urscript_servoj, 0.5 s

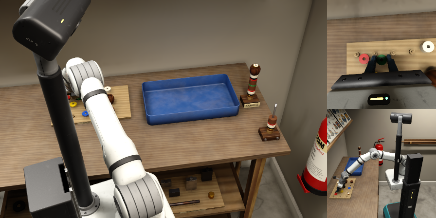R joints -96 62 66 -21 25 -146, 13 789 27, 10 48 -87, 98 -20 1, 31. Torso joints 551. Base. Camera -71 -582 1138, 25 69 -68, 93 -36 -2
servoj([-1.6726, 1.0906, 1.1496, -0.3607, 0.4388, -2.5509])
rq_move(183)
set_torso([0.551])
set_base([0.000, 0.000, 0.0000])

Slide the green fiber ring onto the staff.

servoj([-1.6714, 1.0628, 1.1579, -0.3457, 0.4565, -2.5682])
rq_move(255)
set_base([0.000, 0.000, 0.0002])
